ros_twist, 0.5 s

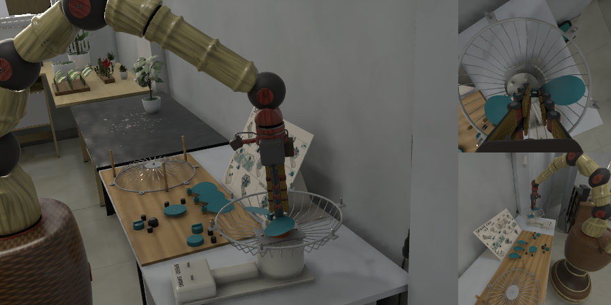R 642 -277 930, 5 2 -100, -41 -91 -4, 14. Base. Camera 207 -1337 1476, 28 90 -33, 94 -32 -8

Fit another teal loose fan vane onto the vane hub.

twist: {linear: {x: -0.004, y: 0.003, z: -0.008}, angular: {x: 0.00, y: 0.00, z: 0.00}}
gripper: {position: 0.012}
cmd_vel: {linear: {x: 0.000, y: 0.000}, angular: {z: 0.000}}
